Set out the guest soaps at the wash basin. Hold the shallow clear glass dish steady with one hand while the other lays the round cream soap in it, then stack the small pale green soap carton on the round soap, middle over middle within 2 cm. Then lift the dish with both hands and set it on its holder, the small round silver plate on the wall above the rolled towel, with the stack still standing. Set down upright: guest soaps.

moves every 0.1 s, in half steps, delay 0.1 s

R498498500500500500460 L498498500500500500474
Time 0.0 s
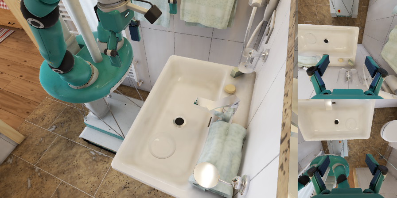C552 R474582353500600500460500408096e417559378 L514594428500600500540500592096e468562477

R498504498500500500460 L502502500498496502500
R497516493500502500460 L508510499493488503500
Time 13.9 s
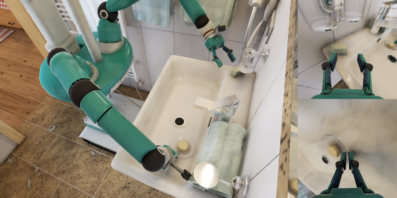C552 R501693324527588538441546434006e435612344 L571663422539537416409500458059e501594498

L522504500500498500500
L509502496500498500500
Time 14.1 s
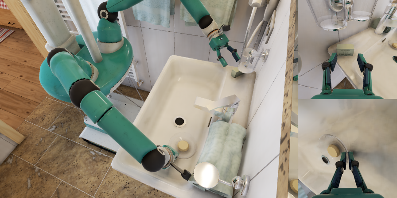C552 R501693324527588538441546434006e435612344 L574664422539537416409500458059e502596497

L505498497
hold
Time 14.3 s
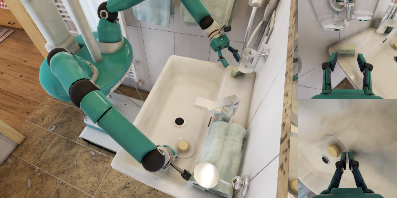C552 R501693324528588538441547434006e435612344 L575664422539537416409500457059e502597497

L500498500
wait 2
L500498498500500500524
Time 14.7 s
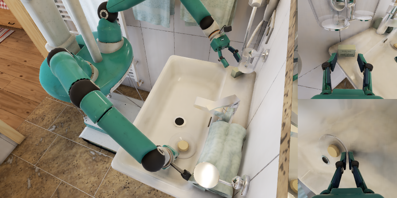C552 R501693324528588538441547434006e435612344 L575664422540537416410500457059e502597497

L503498496500498500500
L506498491
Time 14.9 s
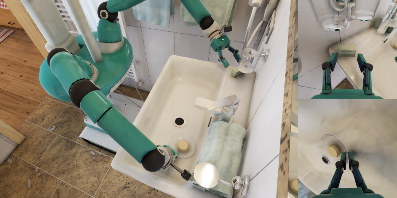C552 R501693324528588538441547434006e435612344 L575664421540537416410500457059e502597496

L508500487
L509504483
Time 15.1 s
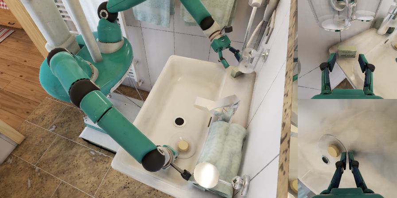C552 R501693324528588538441547434006e435612344 L576664420540537416410500457076e503598495

L511504482500498500500
L513506476
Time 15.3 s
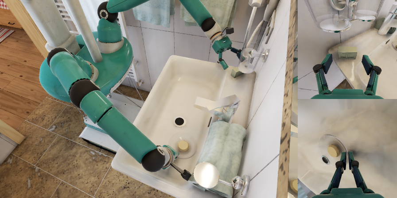C552 R501693324528588538441547434006e435612344 L577665418540537417410500456083e503600494

L513508474
L511510476
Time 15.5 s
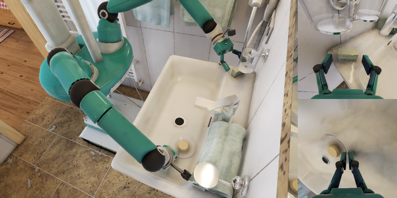C552 R501693324528588538441547434006e435612344 L579666415541538417410500456083e504602491

L510506479
L506502487
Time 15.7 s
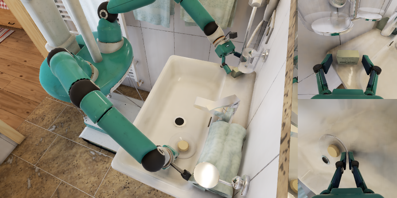C552 R501693324528588538441547434006e435612344 L580668413541538417410500456083e504604490

L503500492
hold
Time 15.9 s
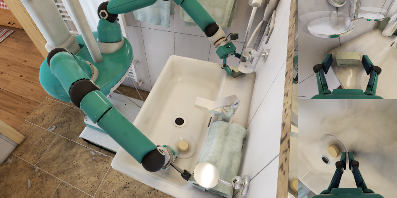C552 R501693324528588538441547434006e435612344 L580668412541537417410500456083e505605489

hold
L500496500
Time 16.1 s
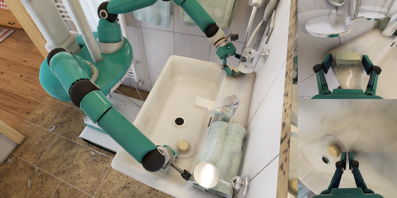C552 R501693324528588538441547434006e435612344 L581668412541537417410500456083e505605489

hold
L500498500500500498473
hold
L498498502500500500500
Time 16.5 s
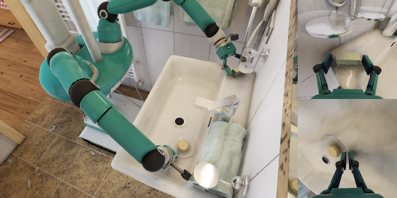C552 R501693324528588538441547434006e435612344 L581668411541537417410500456082e505605489

hold
hold
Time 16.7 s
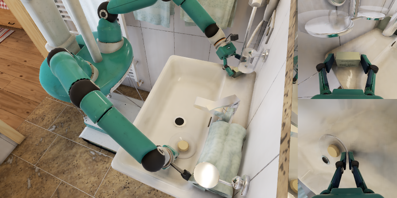C552 R501693324528588538441547434006e435612344 L580668412541537417410500456063e505605489

L500496500
hold
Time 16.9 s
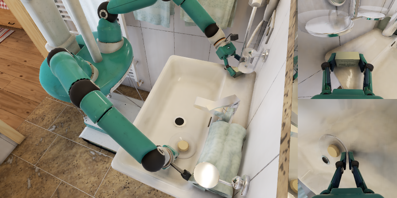C552 R501693324528588538441547434006e435612344 L581668412541537417410500456060e505605489

L498492502500500500494
L495486505
L484476511
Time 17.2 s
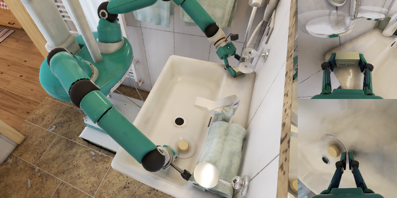C552 R501693324528588538441547434006e435612344 L580667412541537417410500456060e504604489

L468472510499502504500
L446468496501506506500
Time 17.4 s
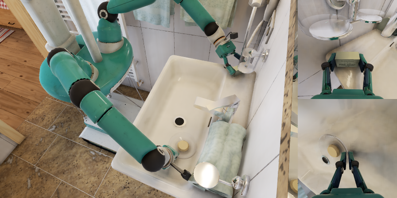C552 R501693324527588538441547434006e435612344 L578665413541537417410500456060e503600491

L427472475502508511500
L415478456502510513500
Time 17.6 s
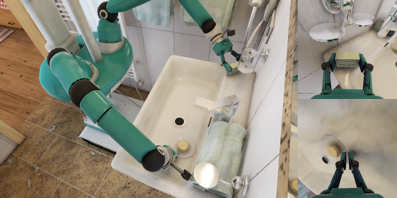C552 R501693324527588538441546434006e435612344 L572662412538539416409497458060e501594491

L408486445502512513500
L408494438502514511500
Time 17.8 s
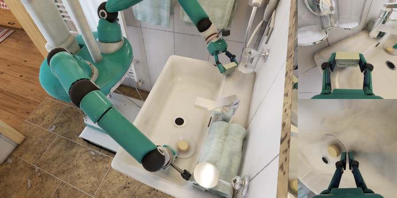C552 R501693324528588538441547434006e435612344 L563660407533541415408493461060e498590489

L408500436502514511500
L411508433502514509500
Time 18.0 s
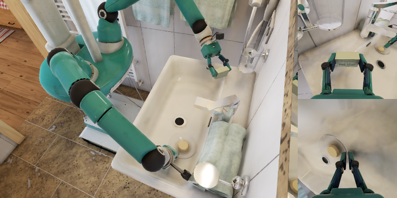C552 R501693324528588538441547434006e435612344 L553660401527543414407490465060e496587486

L415514430503514507500
L418520428503514505500
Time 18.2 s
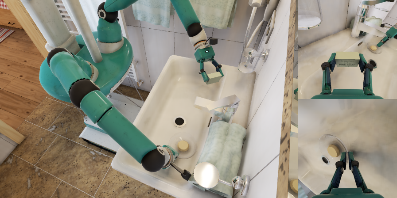C552 R501693324528588538441547434006e435612344 L544661393522545413405488470060e494586481

L422524427501514504500
L429528424502514502500
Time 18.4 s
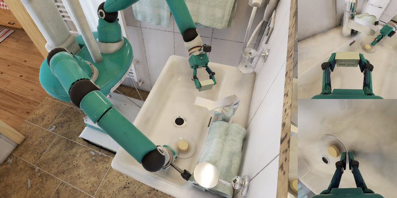C552 R501693324528588538441547434006e435612344 L535664386517546413404486474060e493587475

L434532419500514500500
L438532416499512496500
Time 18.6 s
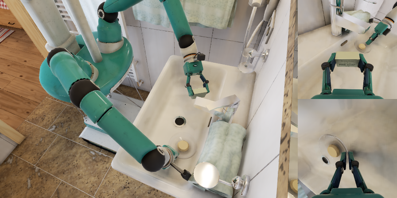C552 R501693324528588538441547434006e435612344 L528668377512547412403486479060e492590469

L445532413497510493500
L452528408496510491500
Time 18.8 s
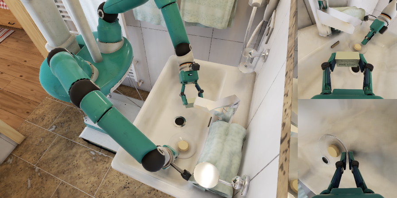C552 R501693324528588538441547434006e435612344 L521671368509546412402487484060e490594461

L458526405494510489500
L467520402491508484500
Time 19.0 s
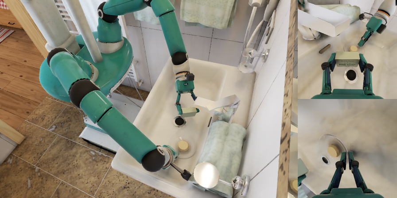C552 R501693324528588538441547434006e435612344 L516675358507544411401490488060e488600454

L473516404489506484500
L481516415488504486500
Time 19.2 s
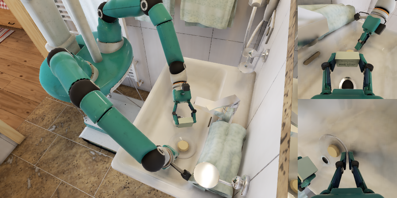C552 R501693324528588538441547434006e435612344 L513677348506541409400496491060e485606447

L490520433490500488500
L497518461493500493500
